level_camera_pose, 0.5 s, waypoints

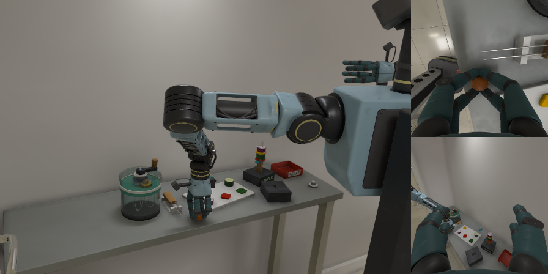R 473 171 1221, -96 7 28, 27 -2 96, 112, tips 19 -66 131, 19 66 131, -19 66 131, -19 -66 131. L 7 625 1051, 0 100 0, -35 0 94, 0, tips 19 6 130, 19 -8 129, -19 -6 130, -19 8 130. Base. Camera 648, 2 33 95, 100 -5 0
R618543555404507528527498596112t500500500i500500500m500500500r500500500 L502656513500600500465500594000t500500500i500500500m500500500r500500500 B500500500

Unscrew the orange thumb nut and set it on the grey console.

L502658513500600500465500594000t499494498i500509495m500511495r500490495
